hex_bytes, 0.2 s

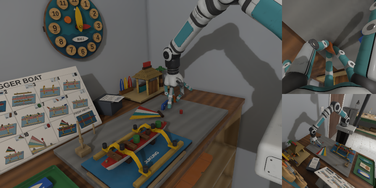R 163 393 964, 8 99 8, -75 0 66, 11, tips 0 -14 147, 113 -37 129, 8 11 148, -8 11 148, -113 -36 129. Base. Camera 432, -2 35 94, 100 6 0

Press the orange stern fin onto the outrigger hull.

7FE8017F7800800800FFF8008797A97C181A8387BA79A7AE8467937A8846812839800800800
